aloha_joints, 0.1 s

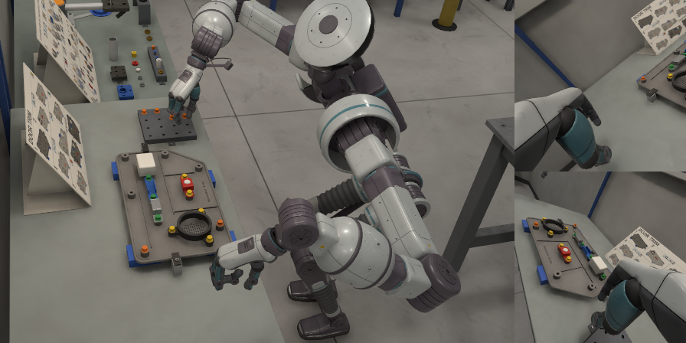R joints 132 58 -82 133 79 -67 38, 593 -88 139, 0 0 -100, 75 66 0, 13, tips 21 34 153, 23 82 155, 9 54 93. L joints -6 72 75 110 86 -85 2, 518 664 194, 1 -1 -100, -100 2 -1, 29, tips 22 -24 153, 22 -93 155, 9 -54 92. Torso joints 281. Base. Camera 717 1616 1348, -17 -75 -64, -98 14 10
[-0.112, 1.254, 1.300, 1.925, 1.509, -1.488, 0.035, 0.24, 0.022, -0.024, 0.153, 0.022, -0.093, 0.155, 0.009, -0.054, 0.092, 2.303, 1.009, -1.440, 2.326, 1.374, -1.163, 0.664, 0.11, 0.021, 0.034, 0.153, 0.023, 0.082, 0.155, 0.009, 0.054, 0.093, 0.281, 0.000, 0.000, 0.000]

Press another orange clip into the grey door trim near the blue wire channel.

[-0.113, 1.255, 1.299, 1.925, 1.507, -1.488, 0.035, 0.24, 0.021, -0.024, 0.153, 0.022, -0.092, 0.154, 0.009, -0.054, 0.093, 2.290, 1.122, -1.433, 2.301, 1.424, -1.149, 0.550, 0.11, 0.021, 0.035, 0.153, 0.023, 0.082, 0.155, 0.009, 0.054, 0.093, 0.281, 0.000, 0.000, 0.000]
